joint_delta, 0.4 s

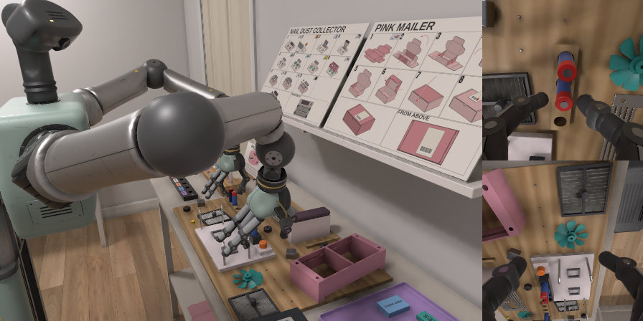R joints 129 60 -125 119 -68 23 -31, 465 -264 174, 1 25 -97, -100 1 -1, 76, tips 0 -48 145, 23 103 129, 0 46 146, -23 100 131. L joints 111 31 -125 93 -65 16 -31, 573 216 79, 0 1 -100, 100 -1 0, 29, tips 0 24 145, 23 -102 129, 0 -22 146, -23 -102 129. Torso joints 663. Base. Camera 145 -936 614, 35 88 -32, 92 -39 -4

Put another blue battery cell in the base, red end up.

R500500500500500500500501t500500500i500500500m500500500r500503497 L493500499498505494500499t500498500i500500500m500501500r500500500 B500500500
